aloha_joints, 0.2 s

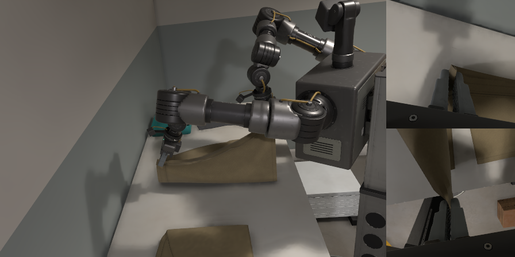R joints 119 -8 -92 118 -66 30 7, 290 43 230, -15 -4 -99, 56 -83 -5, 4. L joints 103 31 -114 97 -71 -19 10, 632 299 126, 42 20 -89, 56 -83 8, 8. Torso joints 707. Base. Camera -290 1180 867, 58 -69 -43, -80 -59 -11
[1.798, 0.548, -1.995, 1.694, -1.246, -0.325, 0.168, 0.07, 2.070, -0.139, -1.612, 2.056, -1.155, 0.528, 0.115, 0.03, 0.707, 0.000, 0.000, 0.000]

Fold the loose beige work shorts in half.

[1.828, 0.502, -2.014, 1.647, -1.243, -0.272, 0.165, 0.04, 2.083, -0.055, -1.592, 2.113, -1.154, 0.522, 0.100, 0.00, 0.707, 0.000, 0.000, 0.000]
